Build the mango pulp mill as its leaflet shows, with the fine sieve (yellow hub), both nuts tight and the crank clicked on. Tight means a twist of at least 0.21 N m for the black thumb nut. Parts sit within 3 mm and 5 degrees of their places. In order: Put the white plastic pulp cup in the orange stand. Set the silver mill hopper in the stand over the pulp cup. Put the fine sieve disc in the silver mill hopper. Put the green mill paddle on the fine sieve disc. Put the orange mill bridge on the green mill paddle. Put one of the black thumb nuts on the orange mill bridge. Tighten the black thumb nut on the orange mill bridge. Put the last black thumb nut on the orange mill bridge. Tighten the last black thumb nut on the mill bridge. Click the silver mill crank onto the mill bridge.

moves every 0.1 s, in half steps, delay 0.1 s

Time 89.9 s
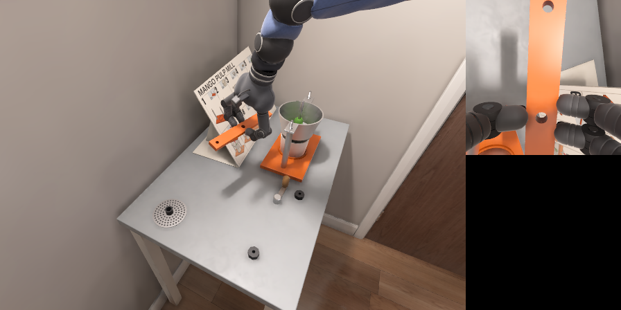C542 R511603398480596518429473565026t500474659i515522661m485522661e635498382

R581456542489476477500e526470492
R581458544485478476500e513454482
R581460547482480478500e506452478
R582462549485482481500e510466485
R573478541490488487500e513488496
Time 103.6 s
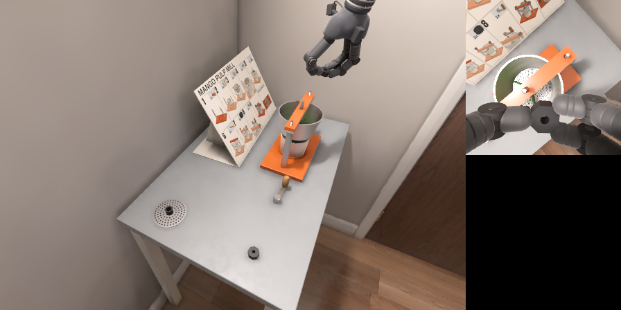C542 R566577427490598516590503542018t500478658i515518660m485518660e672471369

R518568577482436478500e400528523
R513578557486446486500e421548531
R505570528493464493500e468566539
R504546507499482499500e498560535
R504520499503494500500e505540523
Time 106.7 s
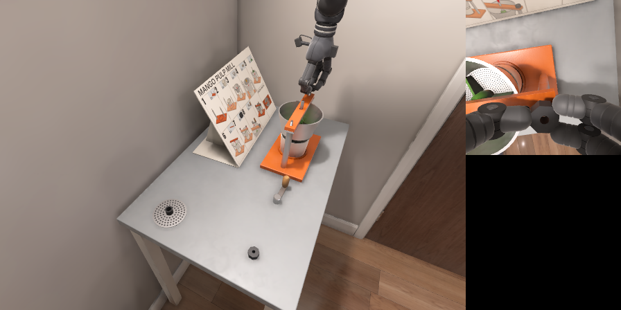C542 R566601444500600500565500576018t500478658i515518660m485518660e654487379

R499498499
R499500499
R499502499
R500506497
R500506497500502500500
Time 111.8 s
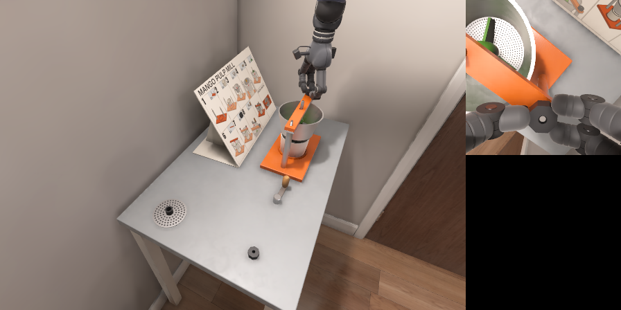C542 R566605445500600500488500599018t500476659i515517660m485517660e659508388

R497496497500494500500t500501500i500499500m500499500e490488496
R497496497500490500500t500499500i500501500m500501500
R497496497500484500500t500497500i500503500m500503500
R499496499500468500500t500496500i500504500m500504500
R500494497500450500500t500494500i500508500m500509500
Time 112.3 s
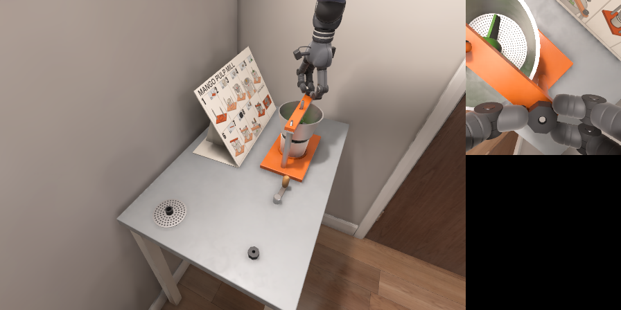C542 R566605445500600500473500596024t500473659i515519660m485520660e658505387

R503492497500428500500i500507500e490486496
R503492497501410499500t500499500m500505500e489478491
R501492499501404499500t500502500e487482493
R501496499500404500500e489486494
R503496500500402500500
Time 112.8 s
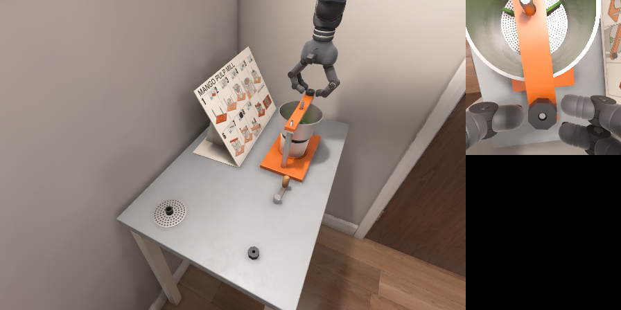C542 R566604445500600500416500555033t500471659i515526660m485527660e657501385

R501498499501402499500
R499496499501402499500e483482491
R499496499500402500500
R500496500500402500500e483478488
R500496500501402501500
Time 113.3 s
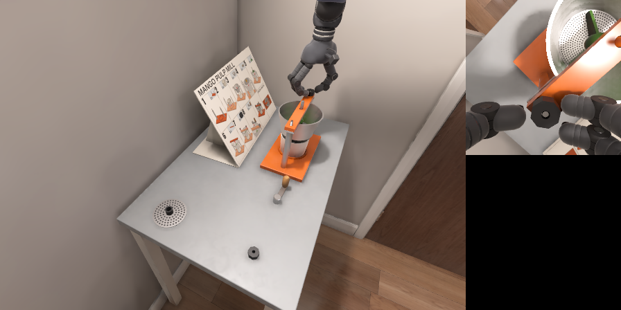C542 R566604445500600499406500466033t500471659i515526660m485527660e655495383

R499494499503400500500
R499496499501398499500e476478487
R499496499500398500500
R497496497500398500500e475476485
R500496497503398500500
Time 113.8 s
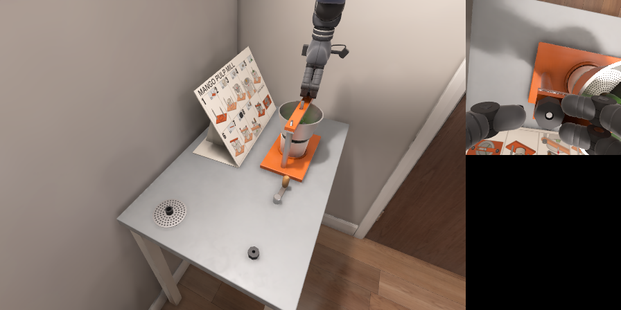C542 R566604446500600499484499401033t500471659i515527660m485527660e650485377

R499496496503402500500
R497496497500406500500
R497496497500406500500
R499498496500406500500
R499498496501406501500
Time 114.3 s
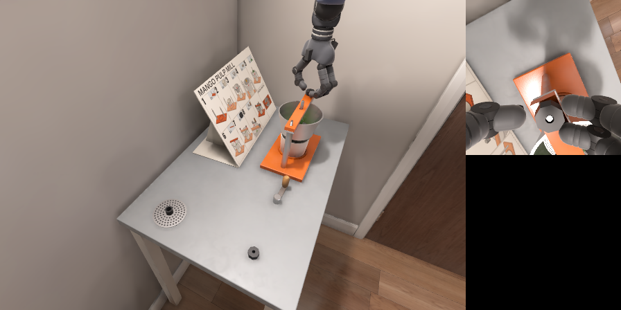C542 R565604446500600499568499427033t500471659i515527660m485527660e647481375

R497496494501408501500
R500496494501408499500
R500496494501406499500
R499498496500406500500
R500496494500408500500
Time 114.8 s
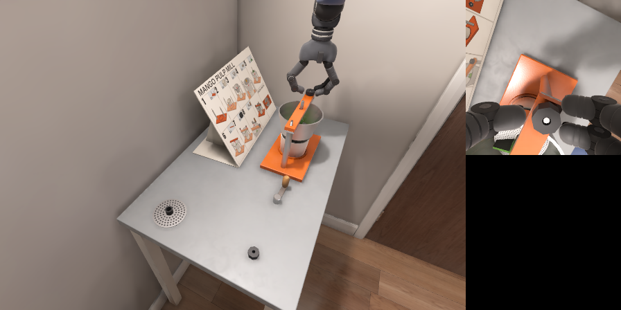C542 R565604445500600499600500507033t500471659i515527660m485527660e647481375

R500496494501408501500
R500496494501406501500
R503498494501406499500
R502498496501416499500
R499496496500450500500
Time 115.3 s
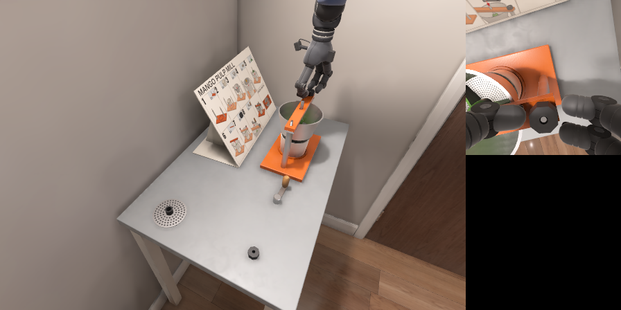C542 R565604445500600500566500576033t500471659i515527660m485527660e648481375

hold
R500496497
hold
Rt500506500i500495500m500495500e498516510
R500496494500504500500
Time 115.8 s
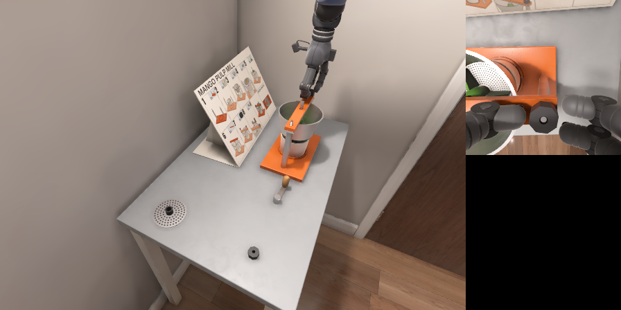C542 R565604445500600500554500584033t500472659i515526660m485527660e648481375

R500496492500506500500i500495500m500495500e505520511
R502496493500506500500t500503500i500495500m500495500
R500498497500506500500i500495500m500495500
R499496499500508500500t500498499i500499500m500495500
R497496497500508500500t500500498i500499499m500499499
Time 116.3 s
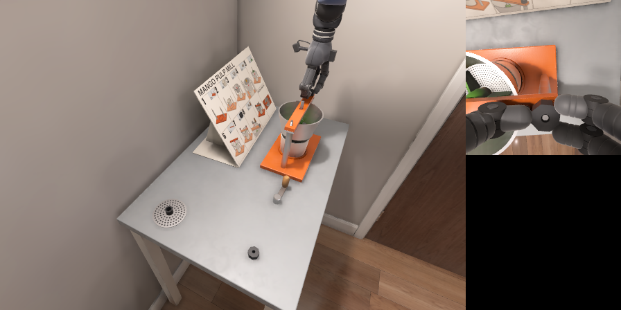C542 R566604444500600500559500581020t500477659i515519660m485520661e650483377

R499496496500506500500t500503498i500497499m500497498
R499496496500510500500t500506497i500495498m500495497
R499496496500530500500t500505498i500496498
R497496497500552500500
R497496497500576500500i500496498
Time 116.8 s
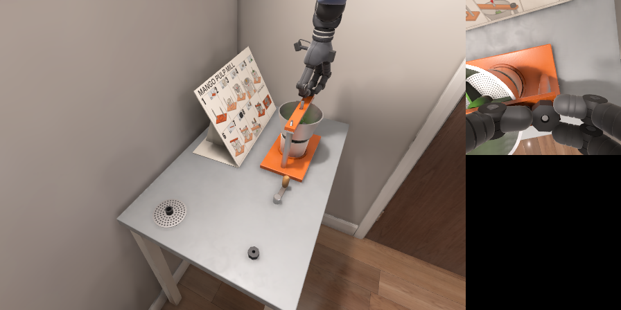C542 R566604444500600499577500564019t500478658i515519660m485520660e651486378

R496496498500596500500t500505497i500495497m500494497
R497496500500604500500
R497496500500604500500t500505498e500534517
R497496500500602500500
R497496500500600500500
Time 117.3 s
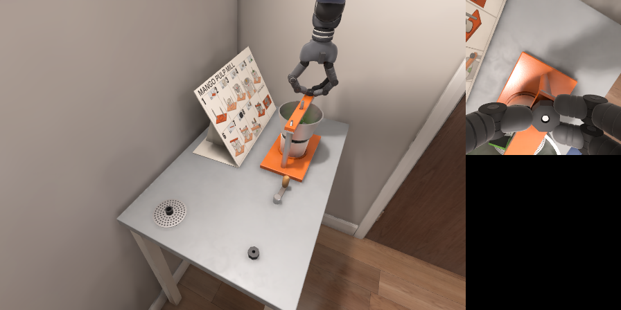C542 R566604445500600500597500476019t500479658i515519660m485520660e654494382

R497496500500600500500i500494497m500493497
R497496500500600500500e500530511
R499496501501600501500
R499496501501600501500
R499496501499600501500
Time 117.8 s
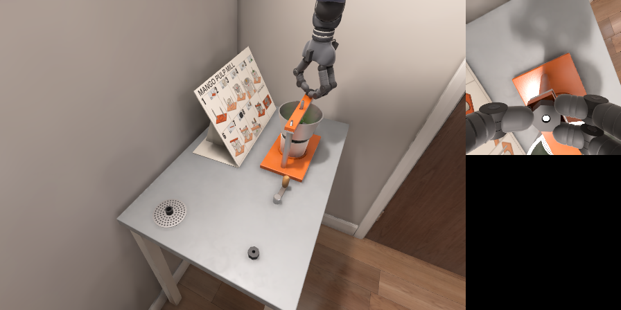C542 R566604445500600500538500407019t500479658i515520660m485521660e657501385

R497496500499600501500e496524510
R499496499500598500500
R499494499500596500500
R499494499500596500500
R499494499500596500500e496516504
